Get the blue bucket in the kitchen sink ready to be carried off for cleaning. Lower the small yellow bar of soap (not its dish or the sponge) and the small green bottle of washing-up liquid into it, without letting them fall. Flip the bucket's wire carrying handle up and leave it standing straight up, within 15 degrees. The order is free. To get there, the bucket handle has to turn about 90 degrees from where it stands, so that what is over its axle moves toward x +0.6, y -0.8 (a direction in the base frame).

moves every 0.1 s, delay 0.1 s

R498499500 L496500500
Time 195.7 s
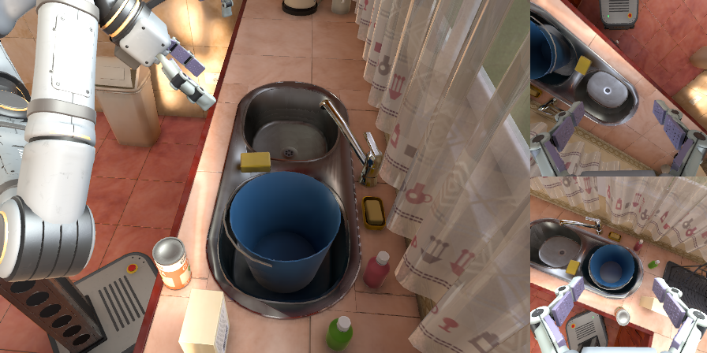C549 R477589376563578507525489404106e437593306 L470604485500600500441500580106e394570467

R500498501
R505495502503500499500e504504502
R516490505507500498500e509509506
R530483507512501496500e516516511
R547478509516502495500e521521516
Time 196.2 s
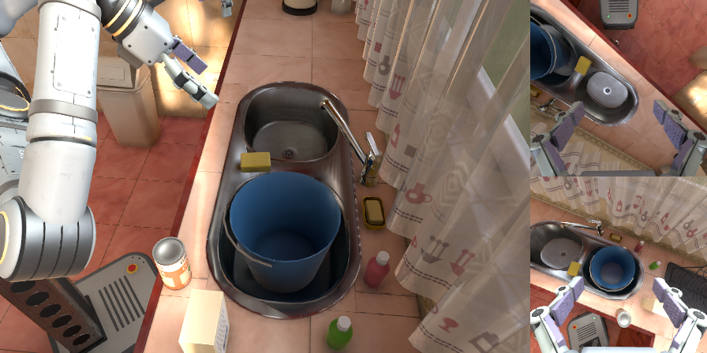C549 R479588376563577510525491404106e437594307 L470604485499600500441500580106e394571467

R562476508520503494500e525526521 Le501501500
R577478505523506493500e528531528
R590485500523508493500e530536534
R601498495522511494500
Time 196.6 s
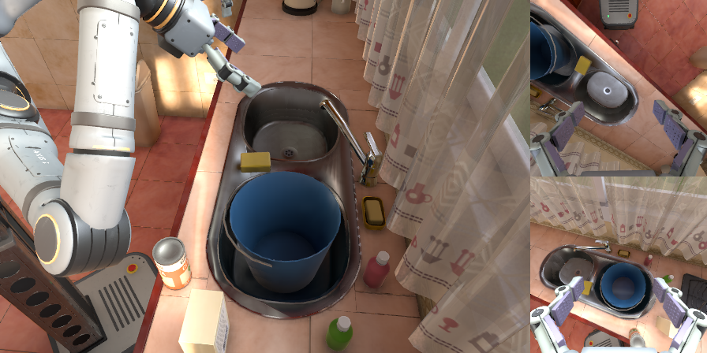C549 R498581379567570523522511403106e445601313 L470604485500600500441500580106e394570467

R607517493518514496500
R609540492514516499500
R604565495508517502500
R593588501501516504500 L496500500
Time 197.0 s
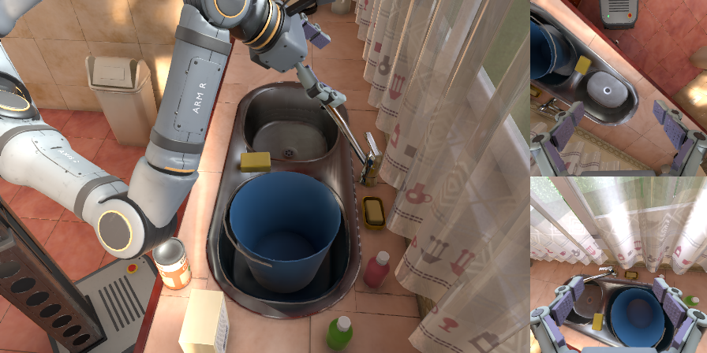C549 R538587376573562528508534406106e457617333 L470604485500600500441500580106e394570467

R577606509495513507500
R559616518489510509500
R540620527485506510500
R522616533482502510500
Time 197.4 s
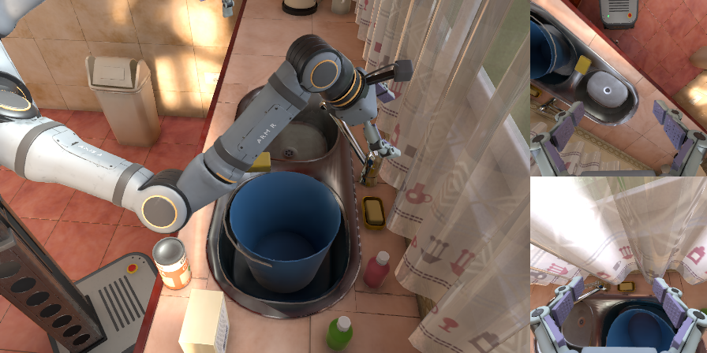C549 R564622379570570515492529405106e460628353 L470604485499600500441499580106e394571467

R508605536482498509500
R498590536483496508500
R492572531485495507500
R490552525488495505500
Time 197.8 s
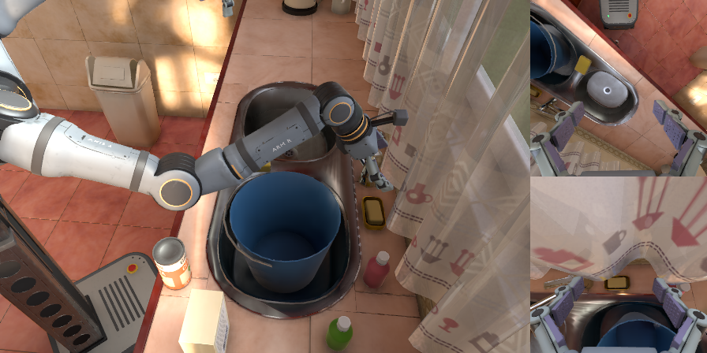C549 R569653389562578503491511401106e458634365 L470604485499600500441500580106e394571467

R492532516
R494515508497498501500
hold
hold
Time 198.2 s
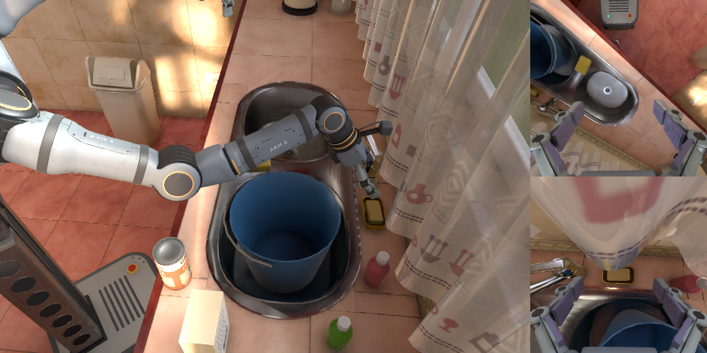C549 R566667396559581497495500400106e457637372 L470604485499600500441500580106e394571467

hold
hold
L495500500
hold
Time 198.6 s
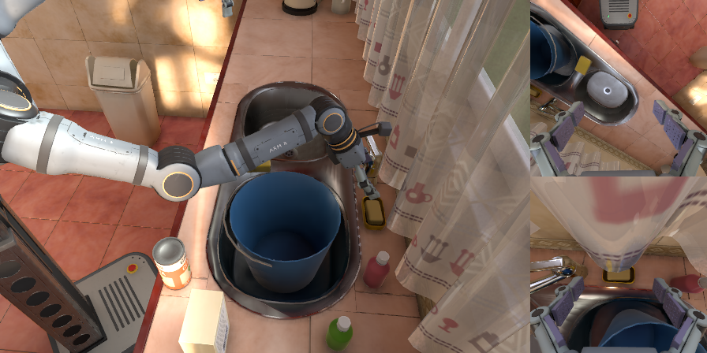C549 R566667396559581497495500400106e457637372 L470604485499600500441500580106e394571467

hold
R497497500
R496496500
hold
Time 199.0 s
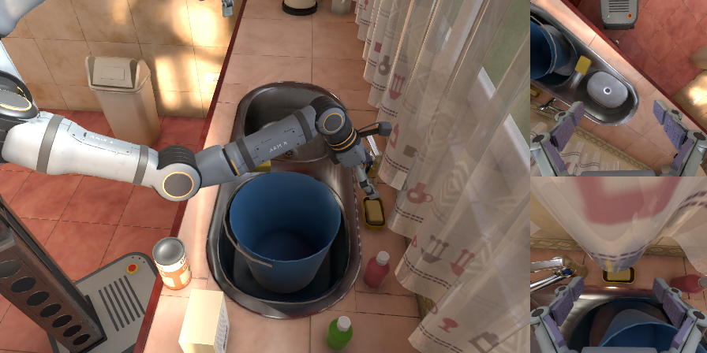C549 R566667396559581497495500400106e456637372 L470604485499600500441500580106e394571467

hold
hold
hold
R498501500 L495503500e500503500
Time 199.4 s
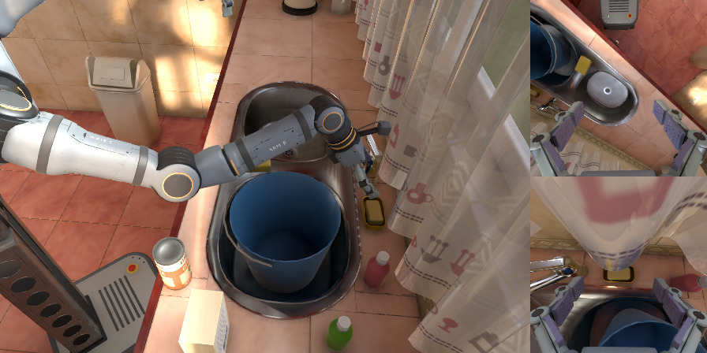C549 R566667396558581497495500400106e456637372 L470604485499600500441500580106e394571467

R498508500e501507503 L495510500e500510500
R498518500e501515503 L495519500e499517500
R498526500e501522503 L495527499e498520499
R498529500e501525503 L496530499e499524499
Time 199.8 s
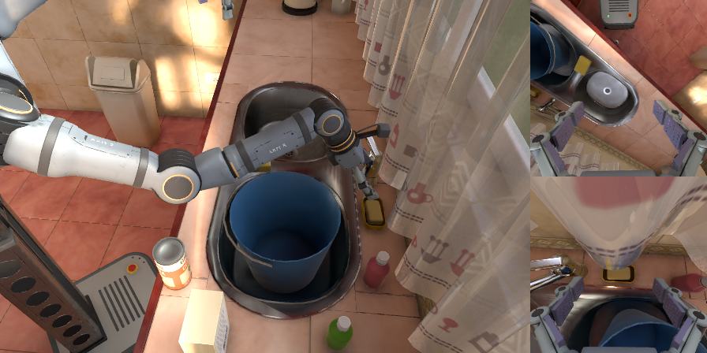C549 R566670396559581497495500400106e456640372 L470607485499600500441500580106e394573467

R498527500e501525503 L496528499e500526500
R497519500e502522503 L495521500e504535503
R497509500
L495504500
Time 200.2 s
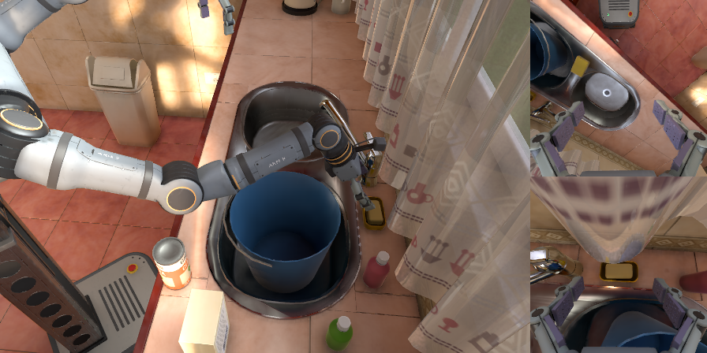C549 R566679396558581497495500400106e456649372 L470616484499600500441500580106e393580466

hold
hold
hold
hold
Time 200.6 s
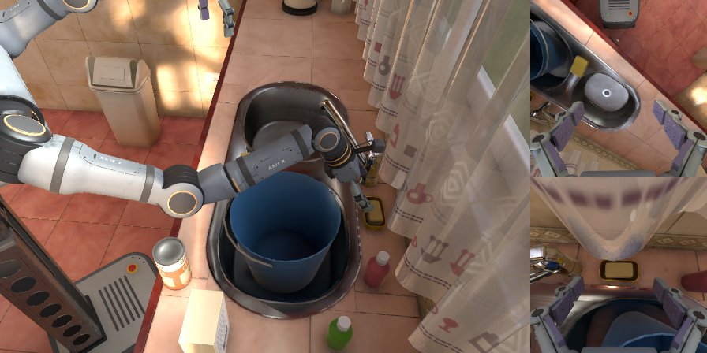C549 R566680396559581497495500400106e456650372 L470617485499600500441500580106e394584467

R502502500500500500472
R505505500499499500500
R510511499499499499500
R514516498
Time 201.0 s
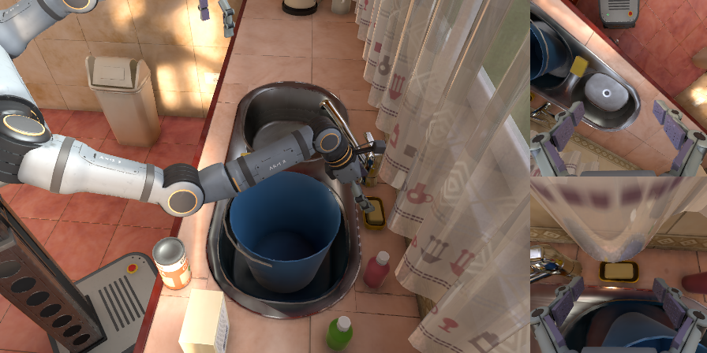C549 R567681396558581497495500400106e457649372 L470617485499600500441500580106e394584467

R515522498500499498500
R513524498
R509522499500499499500
R504518500500499499500
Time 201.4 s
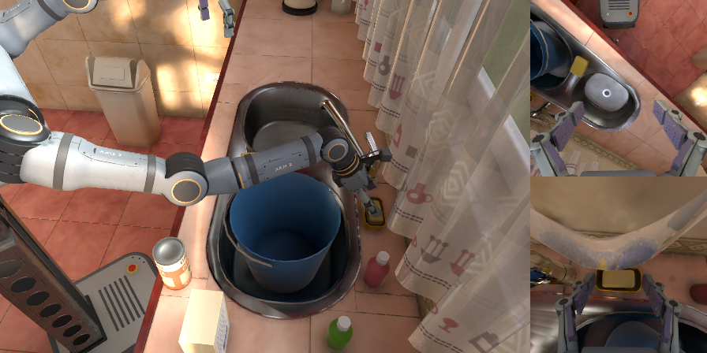C549 R573689395559581498496500400078e460642376 L470617485499600500441500580106e394584467

R500513501
R498509501
R497504500
hold
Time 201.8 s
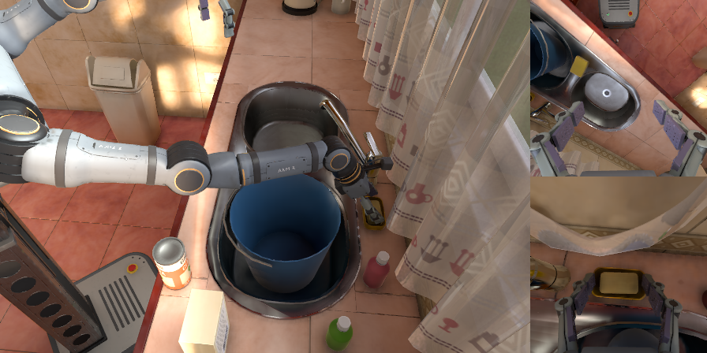C549 R574694396560580498497500400078e461638378 L470617485499600500441500580106e394584467

hold
R496498499500500500460
R496498499500500500460
R496497499500500500460
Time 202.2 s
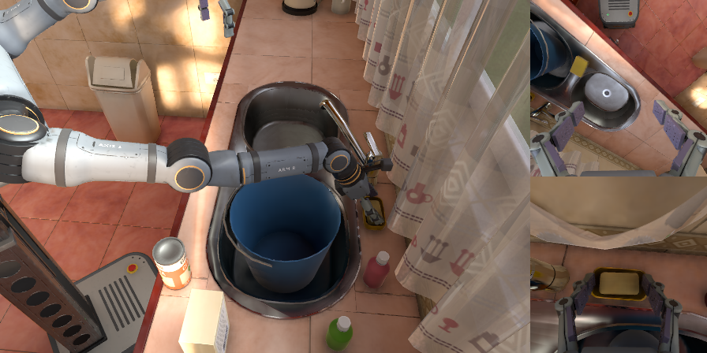C549 R575695396560580498497500400074e461637379 L470617485499600500441500580106e394584467

R496497500500500500460
R496496500500500500490
R496492499500500500490
R495485499500500499490
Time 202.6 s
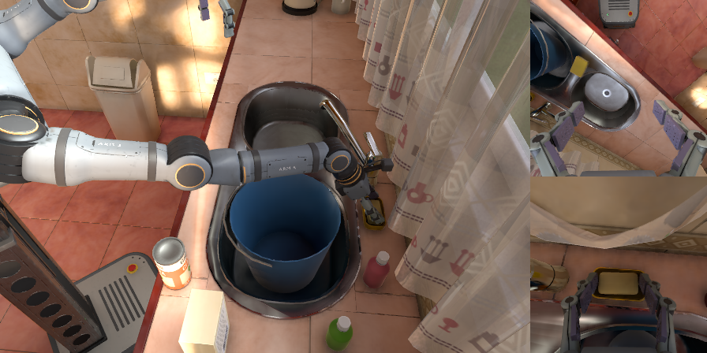C549 R575694396559580498497500400069e461636379 L470617485499600500441500580106e394584467

R493477498
R490471499
R486470499
R482474501
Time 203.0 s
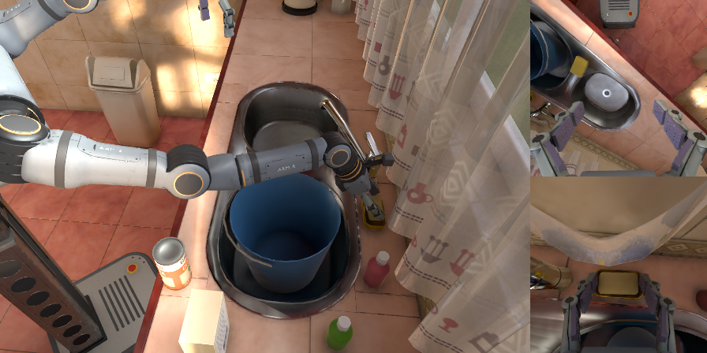C549 R573687395560580498497500400069e459644375 L470617485499600500441500580106e394584467

R482482501
R484489501
R489494500500500501500
hold
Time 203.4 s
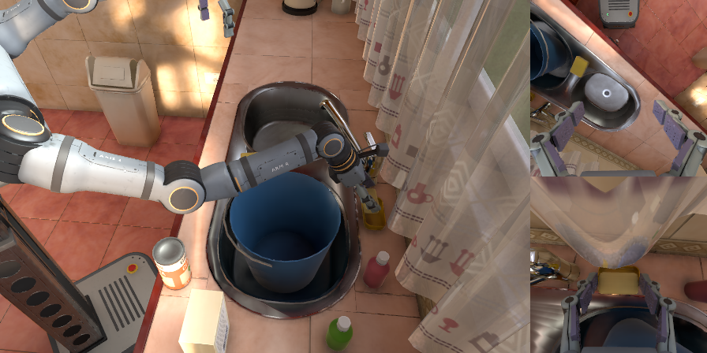C549 R568682396560580498497500400069e457650372 L470617485499600500441500580106e394584467

hold
hold
hold
hold
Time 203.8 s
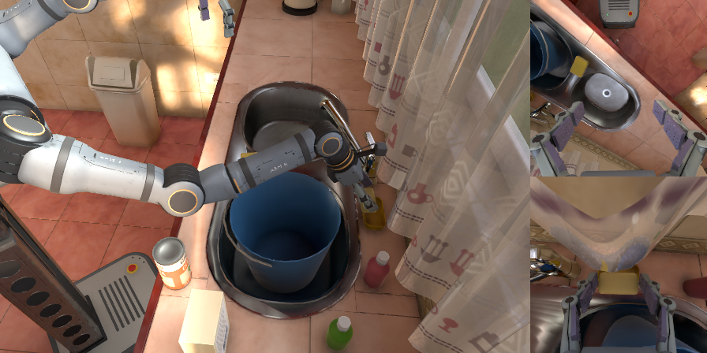C549 R568682396559580498497500400069e457649372 L470617485499600500441500580106e394584467

hold
hold
R498495500 L495498500e500498500
R498490500e501490503 L495492500e500492500
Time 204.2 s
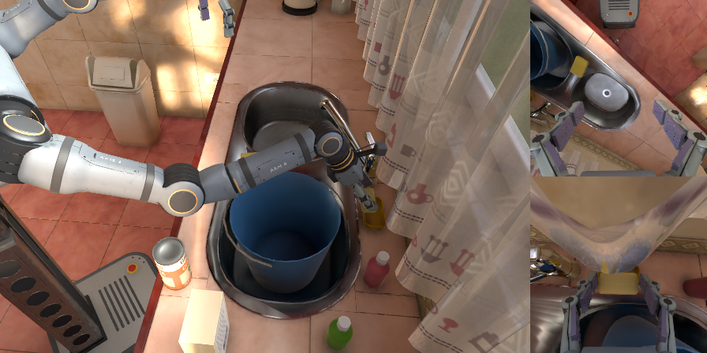C549 R568682396559580498497500400069e457649372 L470617485499600500441500580106e394584467

R498483500e501482503 L495485500e500486501
R497475500e501476503 L495477500e502483502
R497469500e501471503 L495471499e504484503
R497465500e502468503 L495467500e505484504
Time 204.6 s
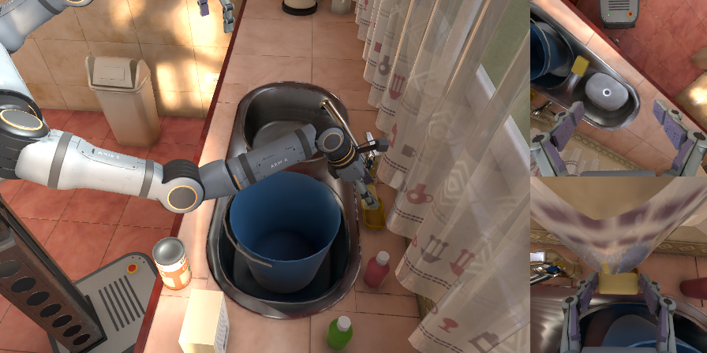C549 R568678396559580498497500400069e457646372 L470613485499600500441500580106e394579467

R498465500e502467503 L495467500e504481503
R498466500e502467503 L495468500e502477502
R498468500e501468503 L496471499e501473501
R498468500e501468503 L496470499e501473500
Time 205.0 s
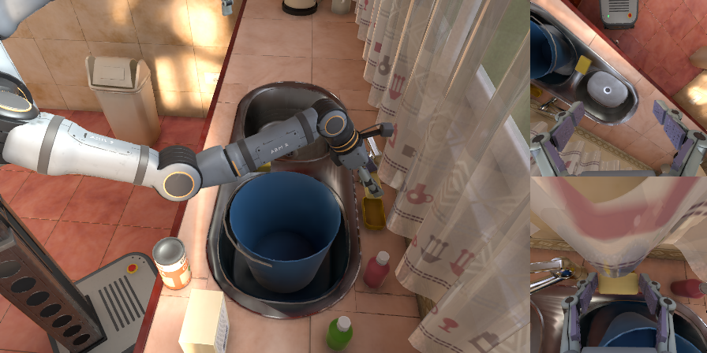C549 R568667396560580498497500400069e457635372 L470602485500600500441500580106e395572467

R498469500e501468503 L495470499e500472500
R497468500e501468503 L495469500e500472501
R497468500e501468503 L495470500e500472501
R497469500e501468503 L495470500e500472501
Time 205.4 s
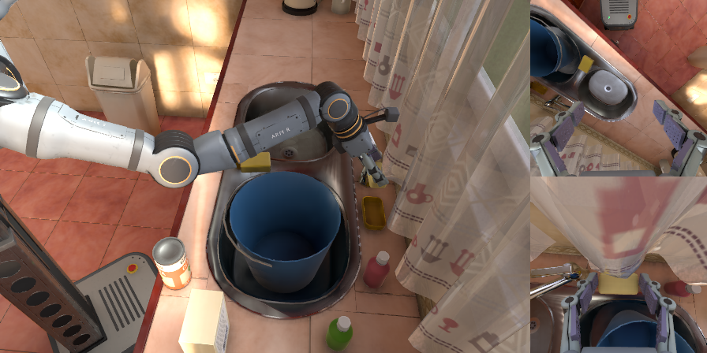C549 R568655396560580498497500400069e457623372 L470591485500600500441500580106e395560467

R498469500e501468503 L495471500e500472500
R498469500e501468503 L495471499e500472500
R498469500e501468503 L495472499e500471500
R497472500e501469503 L495475499e499467499
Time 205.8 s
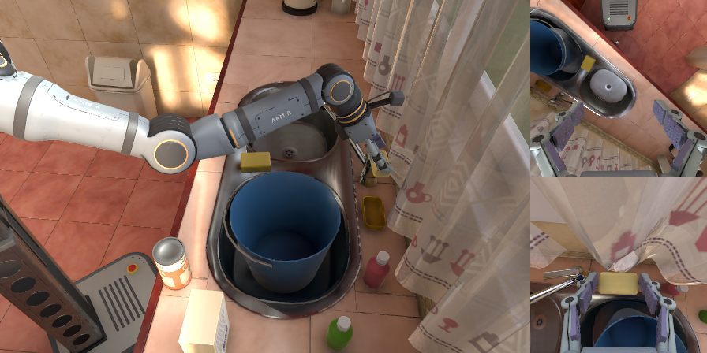C549 R568645396560580498497500400069e457613372 L470581485500600500441500580106e395550467

R497478500e501473503 L495480500e497467498
R497487500 L495488500e497479499
Le499492500
hold
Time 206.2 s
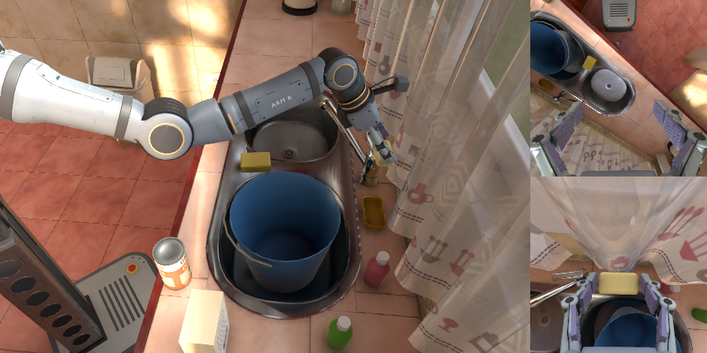C549 R568639396559580498497500400069e457607372 L470574485499600500441500580106e394541467

hold
hold
hold
hold
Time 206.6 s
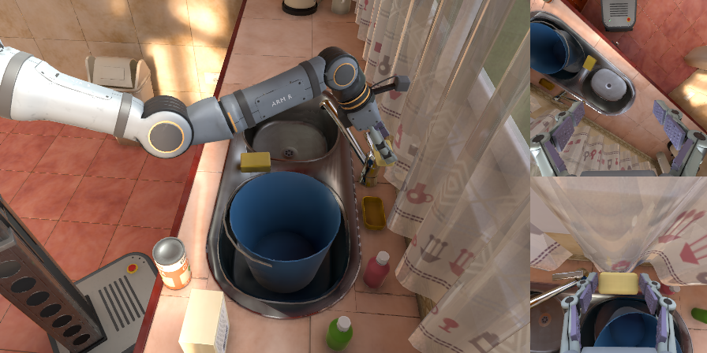C549 R568640396559580498497500400069e457607372 L471575485499600500441500580106e394541467

hold
hold
hold
hold
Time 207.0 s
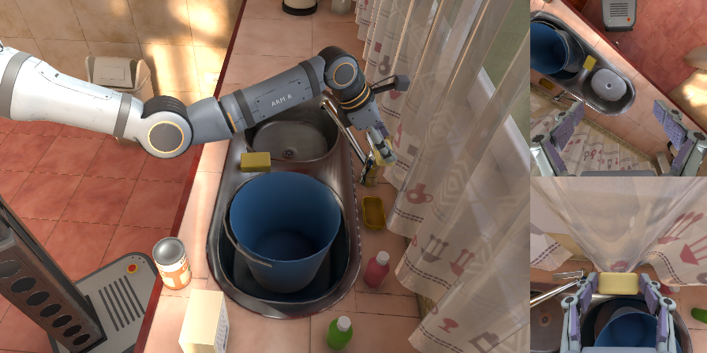C549 R568639396559580498497500400069e457607372 L470574485499600500441500580106e394541467

R498497500
hold
R496498499
R492503497500500502500
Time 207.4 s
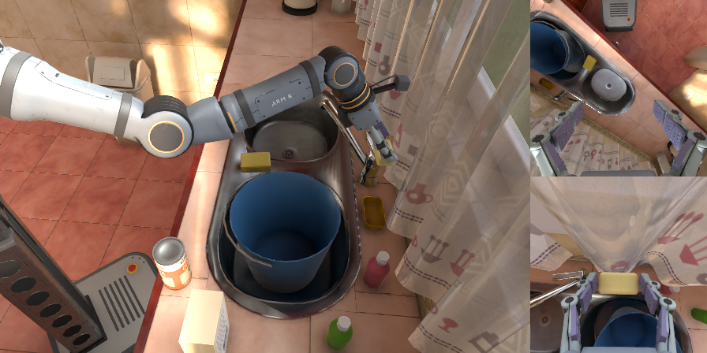C549 R568639396559580498497500400069e457607372 L470574485499600500441500580106e394541467

R486510494499499504500
R478518490499499508500
R469527486498498511500
R459535481498498515500
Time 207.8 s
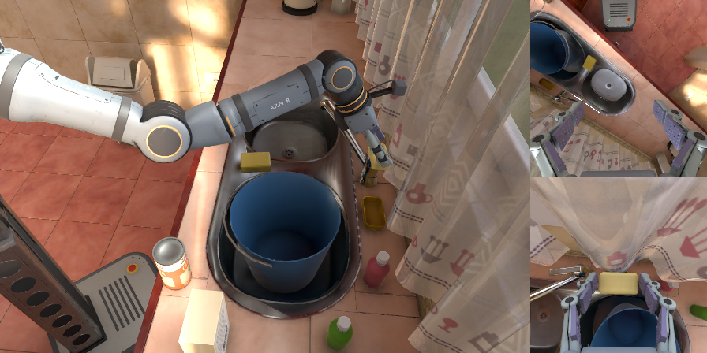C549 R564643394555583498498499400069e455610368 L470574485499600500441500580106e394541467

R452542478497497517500
R446547478496496517500
R445551480496495515500
R446556485497494513500
